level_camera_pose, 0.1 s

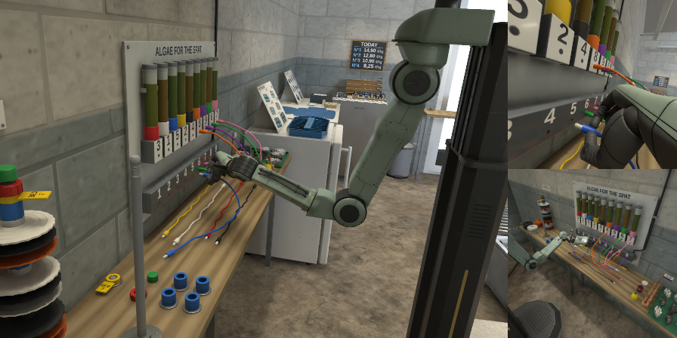R -140 500 1406, -52 75 41, 0 -48 88, 1, tips 24 40 129, 25 67 131, 8 54 76, -14 51 67. Camera 1400, 2 31 95, 100 -5 0
R465625601448575541500452588001t500500500i500500500m500500500r500500500

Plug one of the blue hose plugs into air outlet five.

R464628606454575547509451587000t500509496i502491495m500499501
